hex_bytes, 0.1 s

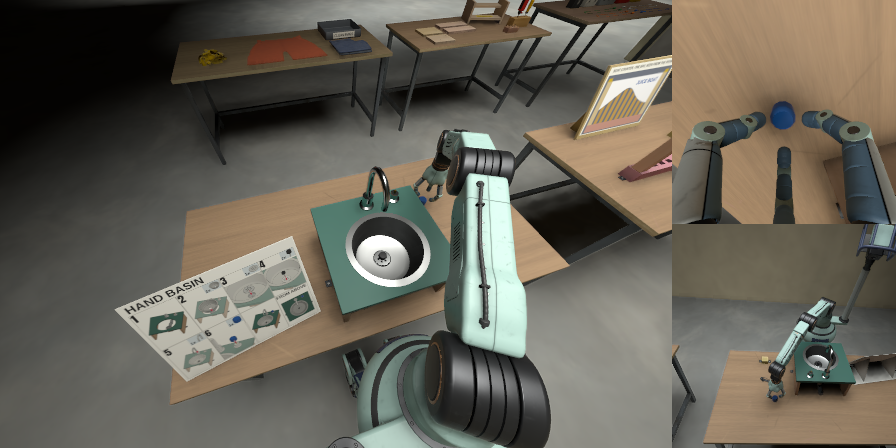R 387 720 651, 0 100 -1, -55 -1 -84, 48, tips 0 -32 146, 28 16 147, -28 16 146. Base. Camera 784, 0 82 57, 100 0 0

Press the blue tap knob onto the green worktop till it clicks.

7FE803884800800800A94800800800800800800800800800800800800
